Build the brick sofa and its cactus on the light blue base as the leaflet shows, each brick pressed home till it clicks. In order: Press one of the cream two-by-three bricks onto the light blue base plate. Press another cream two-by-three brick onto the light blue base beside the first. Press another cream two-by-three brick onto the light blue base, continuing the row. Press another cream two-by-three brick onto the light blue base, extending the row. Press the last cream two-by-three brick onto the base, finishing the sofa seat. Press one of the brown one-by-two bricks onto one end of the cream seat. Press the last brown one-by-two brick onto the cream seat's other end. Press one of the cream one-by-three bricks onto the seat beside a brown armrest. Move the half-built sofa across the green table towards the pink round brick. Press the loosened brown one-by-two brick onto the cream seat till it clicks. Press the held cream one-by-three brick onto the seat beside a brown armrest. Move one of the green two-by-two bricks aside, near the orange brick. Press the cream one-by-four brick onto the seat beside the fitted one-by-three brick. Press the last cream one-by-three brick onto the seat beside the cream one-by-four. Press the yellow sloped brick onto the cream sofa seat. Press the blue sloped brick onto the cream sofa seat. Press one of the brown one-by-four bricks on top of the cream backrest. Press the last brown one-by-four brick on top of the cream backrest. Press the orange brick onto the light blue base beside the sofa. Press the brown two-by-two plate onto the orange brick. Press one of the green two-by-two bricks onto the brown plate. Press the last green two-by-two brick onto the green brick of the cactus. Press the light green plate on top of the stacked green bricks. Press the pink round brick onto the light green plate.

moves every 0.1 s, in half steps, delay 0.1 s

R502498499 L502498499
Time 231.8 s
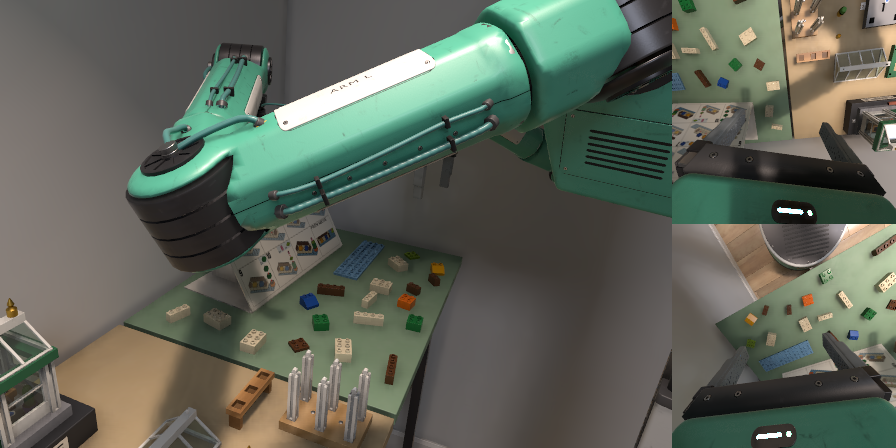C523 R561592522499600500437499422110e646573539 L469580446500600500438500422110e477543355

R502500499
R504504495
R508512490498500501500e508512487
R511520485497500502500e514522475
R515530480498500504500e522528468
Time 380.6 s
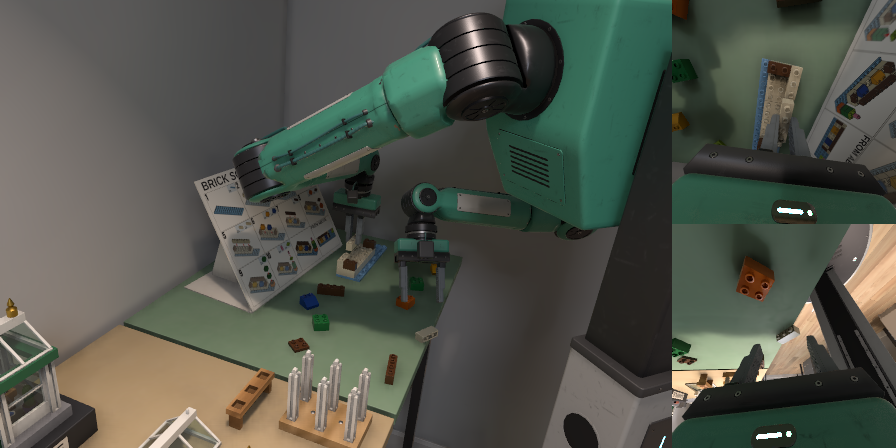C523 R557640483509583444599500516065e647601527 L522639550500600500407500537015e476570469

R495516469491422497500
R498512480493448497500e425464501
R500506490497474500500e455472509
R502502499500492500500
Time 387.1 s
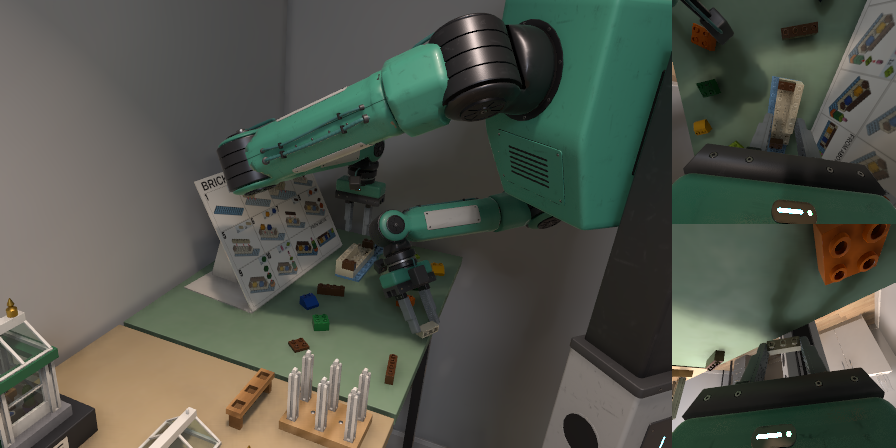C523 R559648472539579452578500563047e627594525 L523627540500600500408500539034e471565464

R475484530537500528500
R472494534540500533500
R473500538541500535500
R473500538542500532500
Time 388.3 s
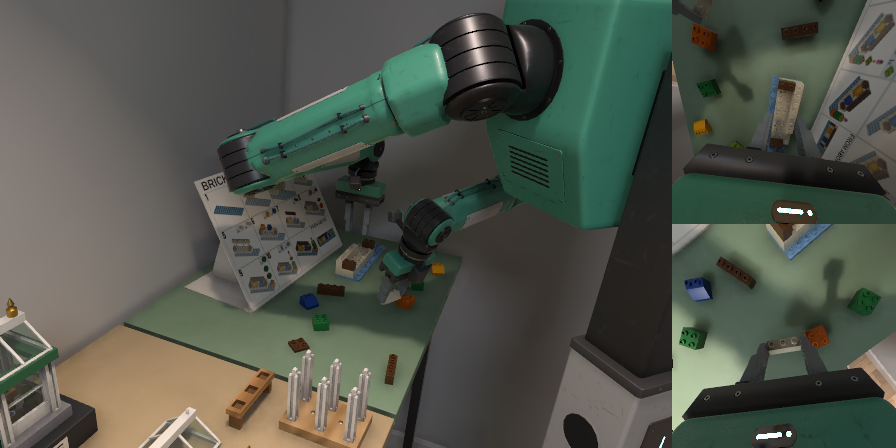C523 R541644495475592531578500563047e625584537 L523627540500600500408500539034e471565464

R472502537539500531500
R475504534538500530500
R481504525529500524500
R487504516520498518500
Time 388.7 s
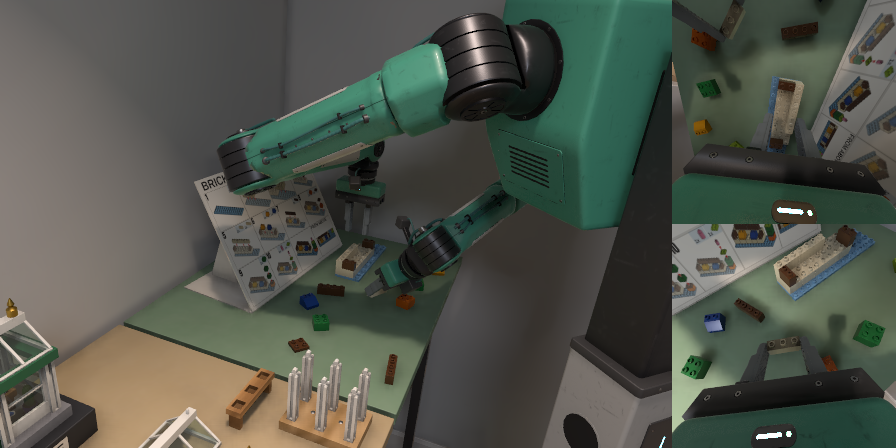C523 R534644502456571555578500563047e623583536 L523627540500600500408500539034e471565464

R494504509511500509500
hold
hold
hold
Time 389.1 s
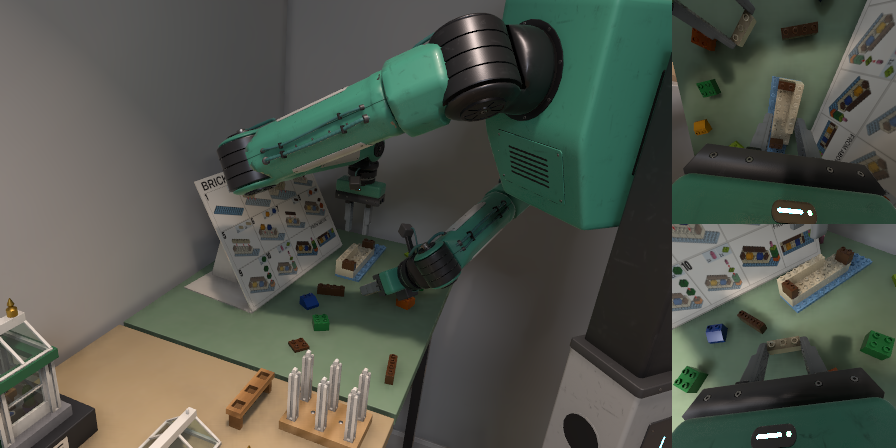C523 R532645505450562561578500563047e622584535 L523627540500600500408500539034e471565464

R502514496498498501500
R504528495
R505528494
R505518497
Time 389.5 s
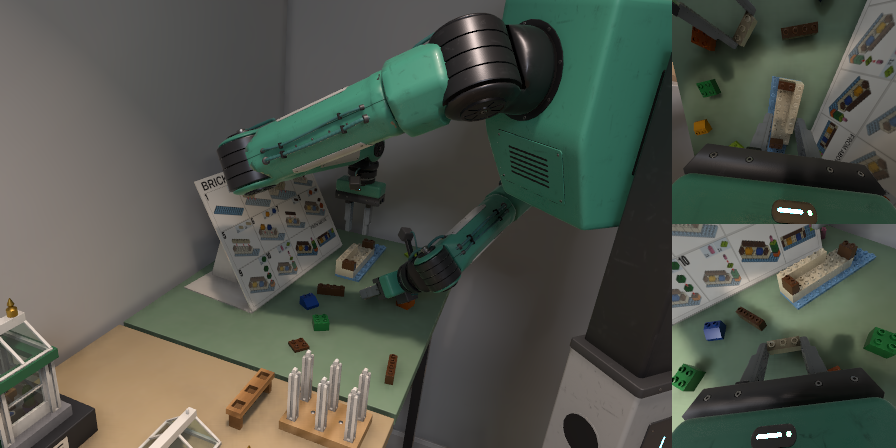C523 R532648504450562561577501563047e622585534 L523627540500600500408500539034e471565464

R503510498
R502504499500500500519
hold
hold
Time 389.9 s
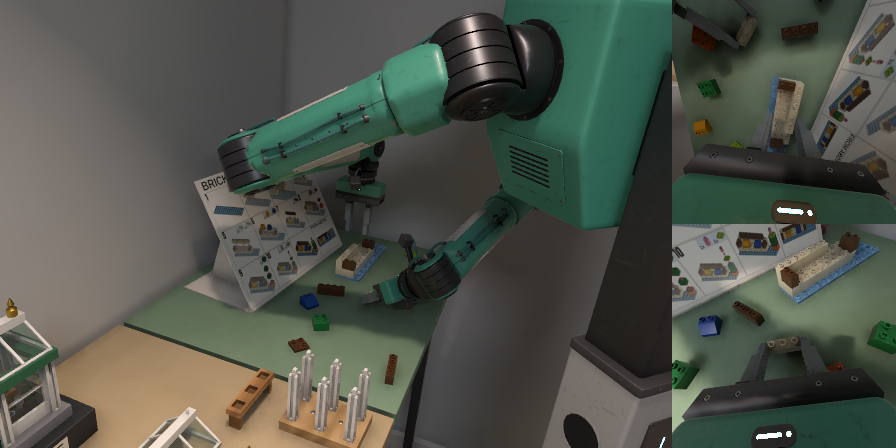C523 R533651504450562561577501564047e622586533 L523627540500600500408500539034e471565464

hold
hold
hold
L492500481500496500516
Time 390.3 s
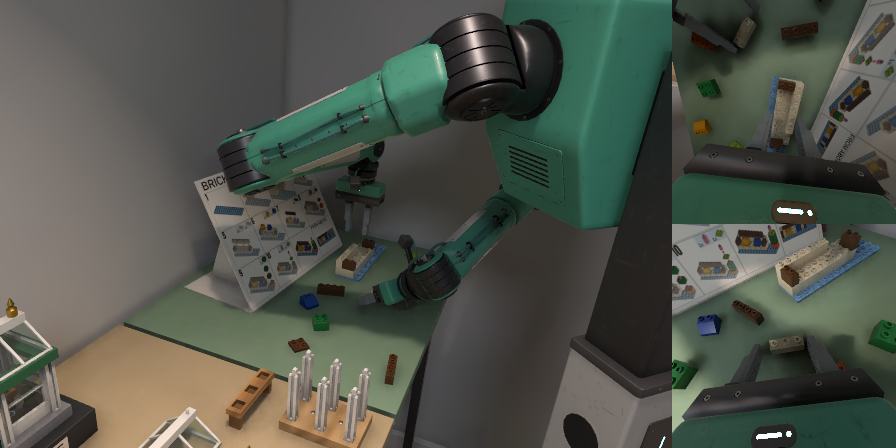C523 R533651504450562560577501564066e622586532 L523628540500600500408500539034e471565464

L476502463500492500500
L458504436500488500500
R502496499 L446504416500484500500
R502478499 L437504403500480500500
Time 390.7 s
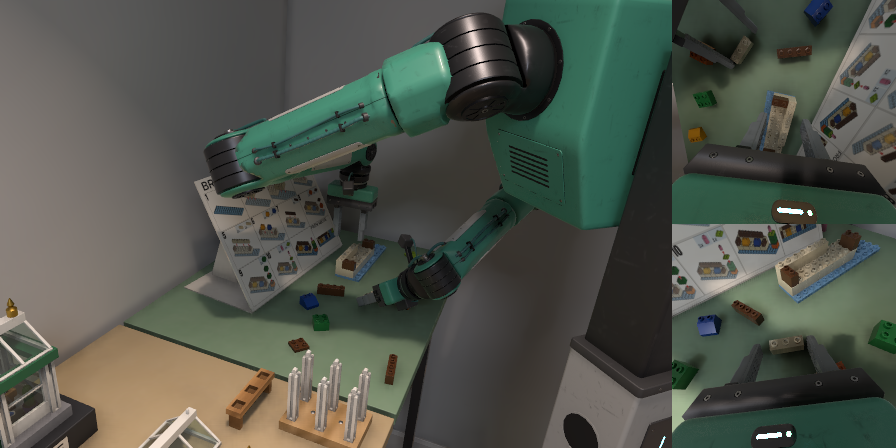C523 R533651504450562560577501564066e622586532 L517628531500600500405500533050e467564456

R502460499 L438504404500480500500
R502468499e485474517 L462502439500488500500
R503486500e473466517 L488500476
R501496502500500500468e468464513 L500500497498498501500
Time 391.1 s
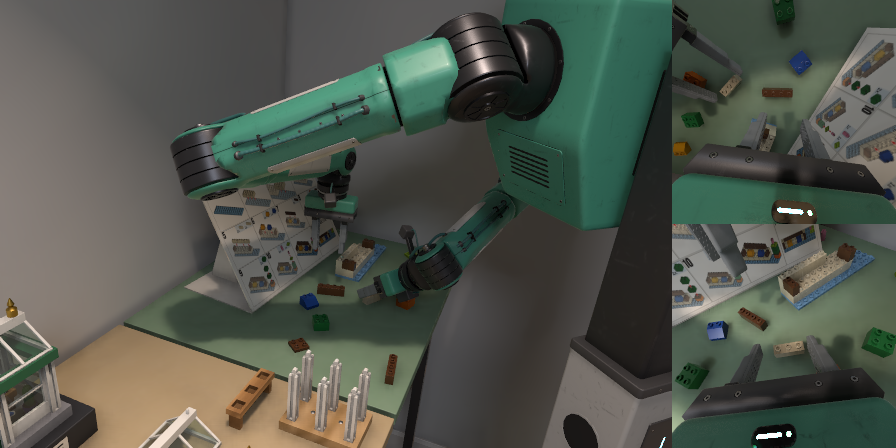C523 R532646504450562560577501564066e621584535 L506629515500600501402500522050e460558437

R503488500492514496500e481488497 L482502471498492501500
R502474496483534490500e487512478 L452504428500486500500
R500474493474552484500 L435506399502480499500
R500486493467564484500 L431508390500478500500
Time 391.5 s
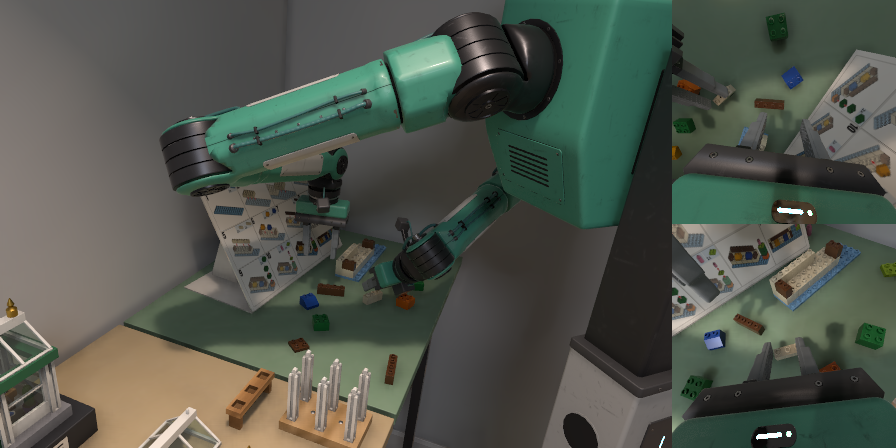C523 R532643504463569562586501551034e617581535 L500630506500600500401500515050e458554429

R502496496462570487500 L435516399500480500500
R504500499460572491500e483518458 L442526409500482500500
R503500500459572497500e479498480 L452528428500484500500
R499498498459570504500e481484501 L467522450500488500500
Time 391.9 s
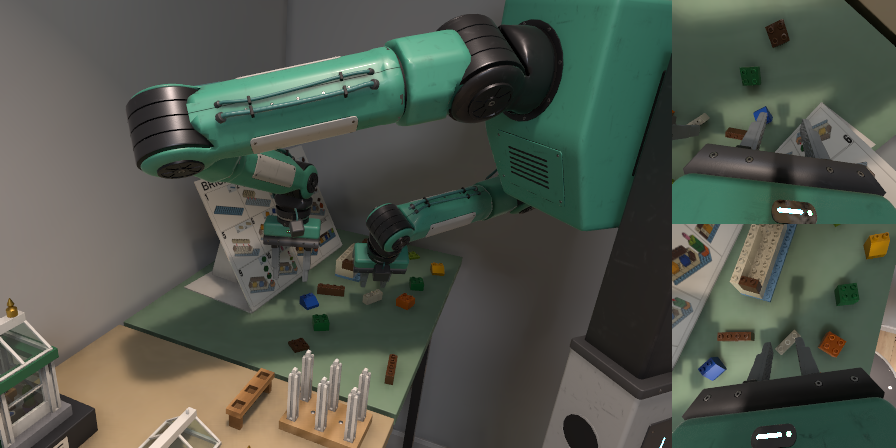C523 R532642503499587549600500502034e614586525 L486635485500600500400500501050e455540409

R499498498461572510500e498494504 L482514471
R500500497463570514500
R503504498464568518500
R503504498469566522500
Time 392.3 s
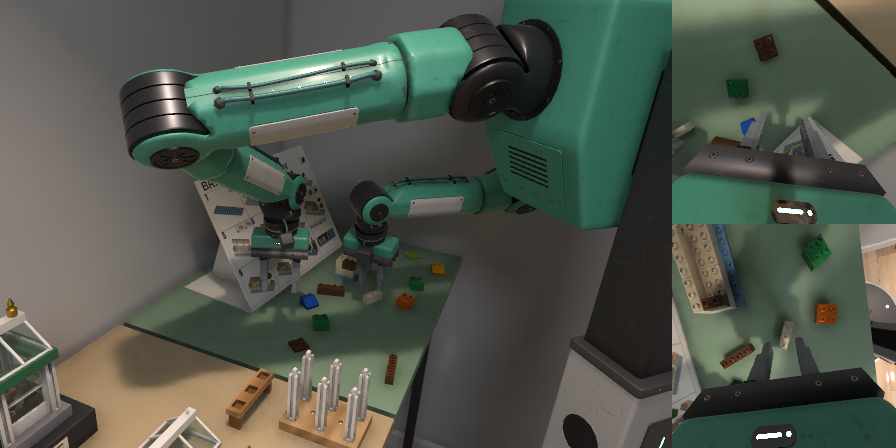C523 R531642503510598519587500451034e613586524 L482637480500600500400500497050e455536404

R500504497478554520500 L503498498
R500504497484538516500
R502502499491522508500
hold
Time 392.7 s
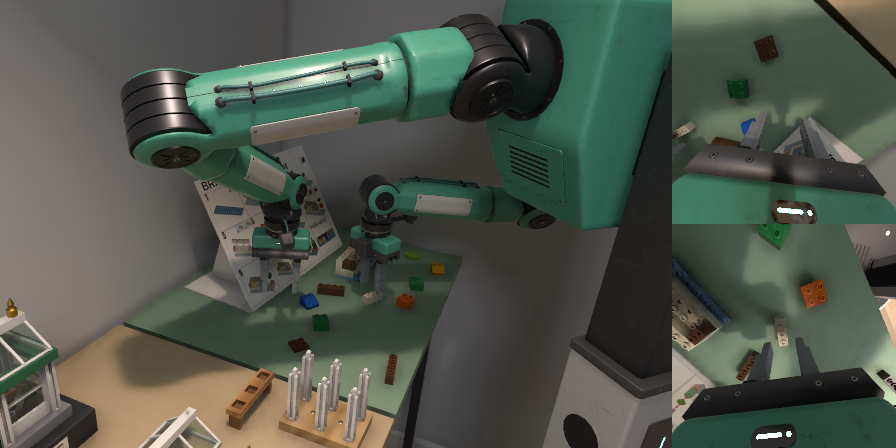C523 R531644503501600500565500424034e622594522 L482637480500600500400500497050e455536404

hold
R502498499501500502500
hold
hold
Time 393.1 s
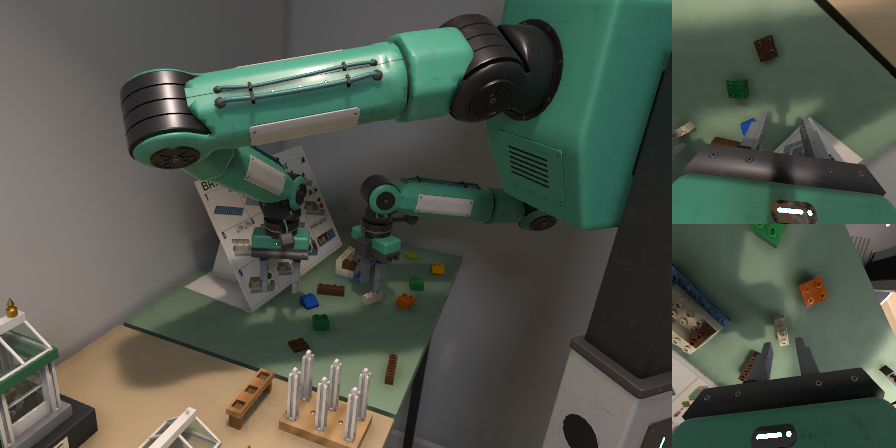C523 R531643503500600500563500423034e623594521 L482637480500600500400500497050e455536404

L503496500
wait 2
R507502503
R509506506
R507512507498498501500
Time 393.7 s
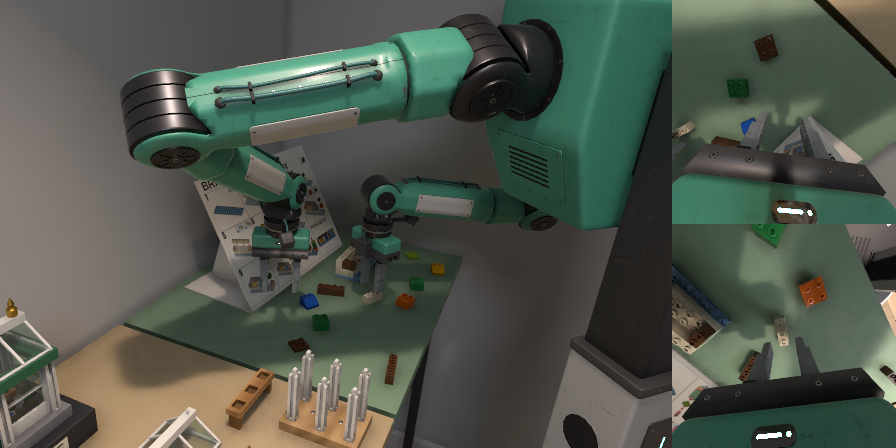C523 R531644503500600500563500423034e623595521 L482637480500600500400500497050e455536404

R504520502
R502528499
R503530498
R502524499
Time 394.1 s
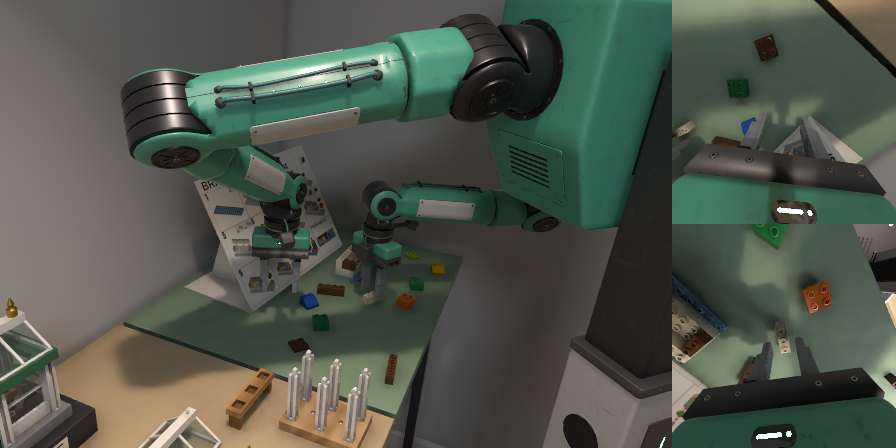C523 R532648504499600499564500423034e625595521 L482637480500600500400500497050e455536404

R503516500
hold
hold
R502498499
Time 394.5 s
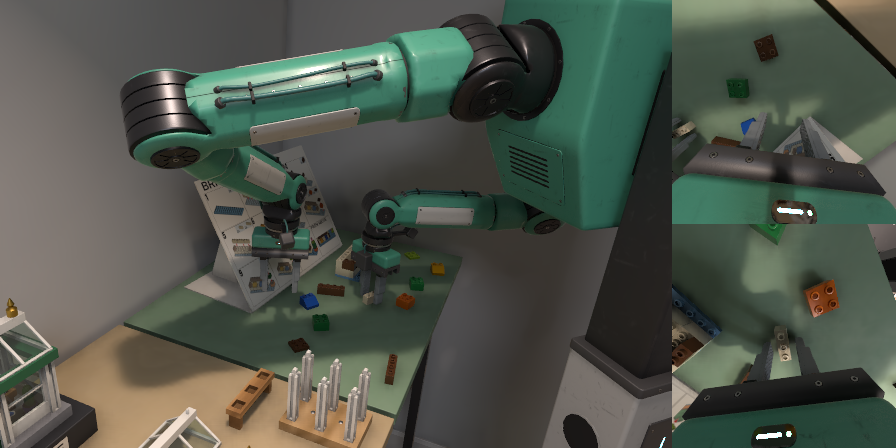C523 R532652504499600499564500423034e625596520 L482637480500600500400500497050e455536404

R502498499501500502474
hold
hold
hold
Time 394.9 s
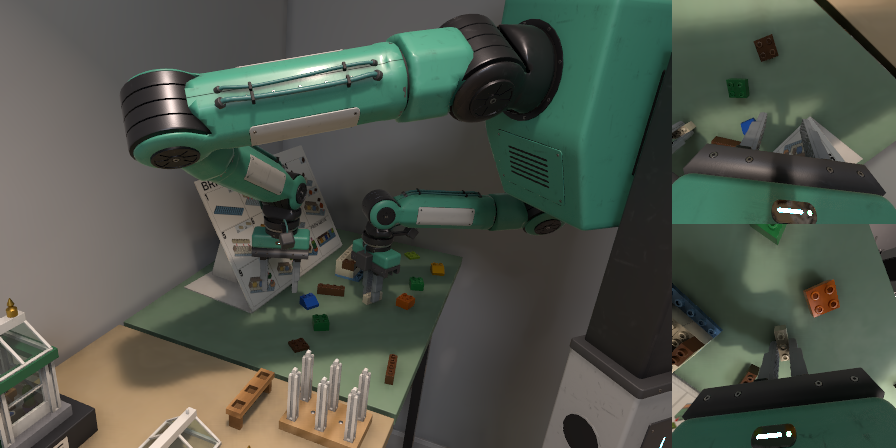C523 R532652504499600500564501423015e625596520 L482637480500600500400500497050e455536404

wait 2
R502474499
R501450504
R497428531500492500500
R496424564500484500500
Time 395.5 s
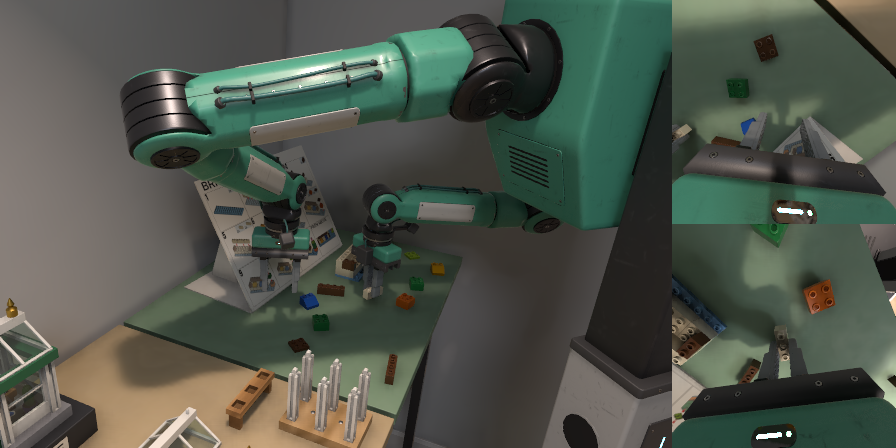C523 R532647505498600500564501423014e625595521 L482637480500600500400500497050e455536404

R491444599499476498500 L503498500
R489474624499470498500
R488494637500466500500
R487496643501466502500
